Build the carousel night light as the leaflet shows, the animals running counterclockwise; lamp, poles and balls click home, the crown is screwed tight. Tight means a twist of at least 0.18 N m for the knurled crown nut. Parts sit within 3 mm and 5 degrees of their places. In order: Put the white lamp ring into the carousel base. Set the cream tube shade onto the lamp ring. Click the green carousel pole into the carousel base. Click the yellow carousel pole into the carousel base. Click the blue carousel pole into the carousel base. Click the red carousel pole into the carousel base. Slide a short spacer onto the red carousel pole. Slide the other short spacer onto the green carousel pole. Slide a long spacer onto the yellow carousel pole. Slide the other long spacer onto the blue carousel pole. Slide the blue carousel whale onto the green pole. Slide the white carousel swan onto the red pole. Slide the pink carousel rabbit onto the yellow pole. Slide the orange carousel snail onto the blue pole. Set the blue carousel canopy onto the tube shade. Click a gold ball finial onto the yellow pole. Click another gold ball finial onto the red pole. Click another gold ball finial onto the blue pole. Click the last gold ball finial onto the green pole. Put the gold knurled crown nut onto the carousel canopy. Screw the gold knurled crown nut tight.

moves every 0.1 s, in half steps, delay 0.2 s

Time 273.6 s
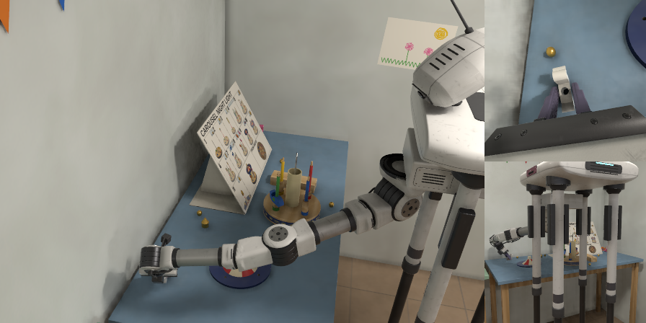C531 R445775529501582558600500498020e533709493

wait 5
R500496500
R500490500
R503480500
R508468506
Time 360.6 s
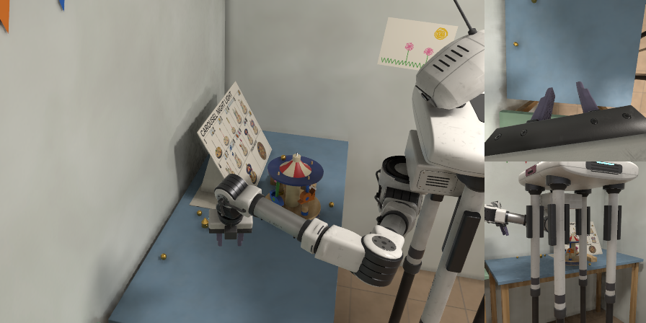C531 R499714498499595530600500505043e578671438

hold
R500502503
R498504510
R495508521
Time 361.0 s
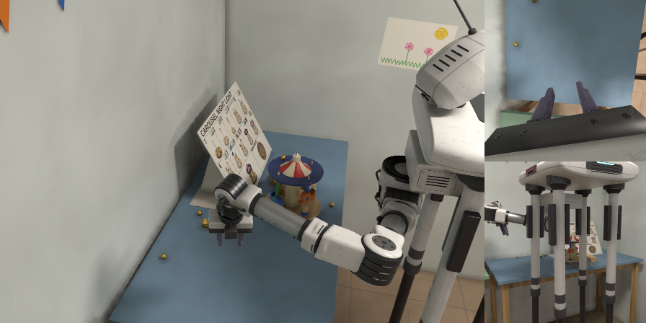C531 R499714498499595530600500505043e578671438

R491514532503502500500
R486524553
R480532574504502499500
R478536587504502499500
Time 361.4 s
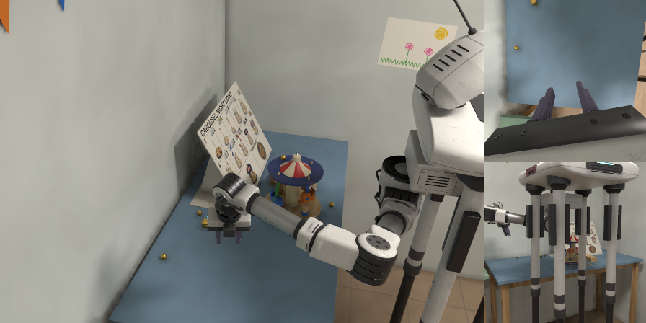C531 R497716503499595531600500504043e575672439

R477538588506504500500
R477540591506504500500
R475542595506502500500
R474542596506502500500
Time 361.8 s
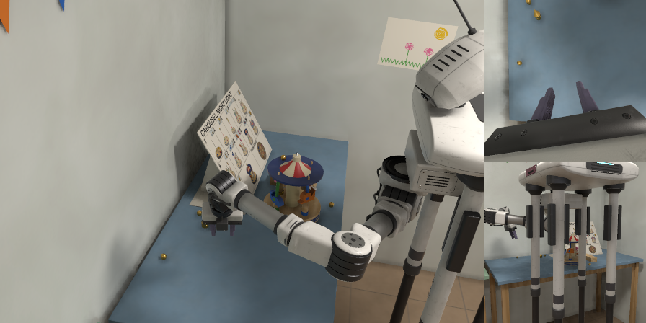C531 R493724522500594534600499501043e564676445

R477540594504504502500
R477540594506504500500
R476540596506502500500
R475542595506502500500
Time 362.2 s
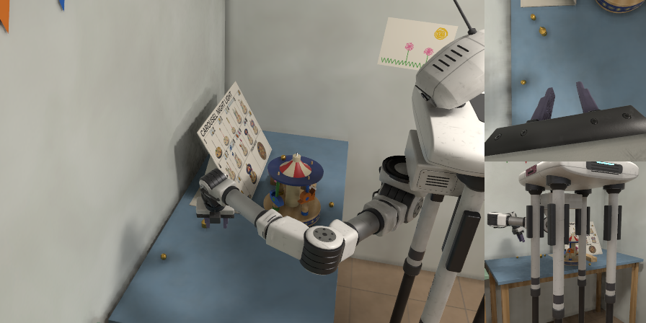C531 R487733542501593537600499499043e552681455

R475540592504504502500
R474540593507504502500
R476540596
R477540594506502500500
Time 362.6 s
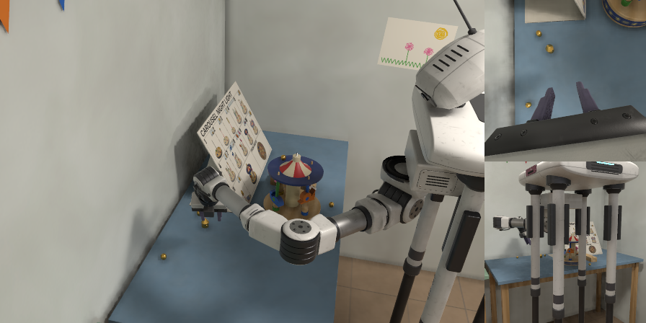C531 R482742562502591541600499496043e541686469

R475540592506502500500
R474542593506502500500
R474542596507504502500
R475540595
